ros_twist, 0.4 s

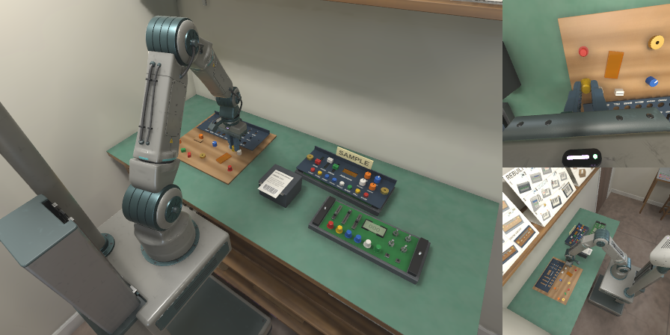R 501 123 100, 0 0 -100, 1 100 0, 15. Base. Camera -137 -483 820, 56 46 -69, 59 -81 -6

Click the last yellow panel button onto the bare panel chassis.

twist: {linear: {x: -0.037, y: -0.274, z: 0.001}, angular: {x: 0.00, y: 0.00, z: 0.00}}
gripper: {position: 0.000}
cmd_vel: {linear: {x: 0.000, y: 0.000}, angular: {z: 0.000}}
